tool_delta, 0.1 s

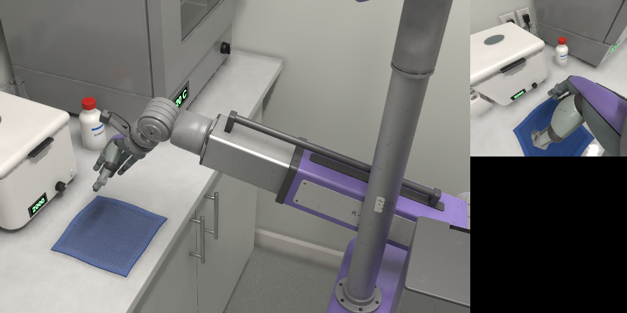R -268 849 968, -56 76 -34, -16 30 94, 78, tips 15 2 122, 21 95 122, 4 94 123, -13 93 120, -28 92 103. Camera 1892, 1 63 77, 100 -2 0

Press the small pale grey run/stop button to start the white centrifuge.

R500493491500500500515t500488500i500509498m500511500r500510500l500510495
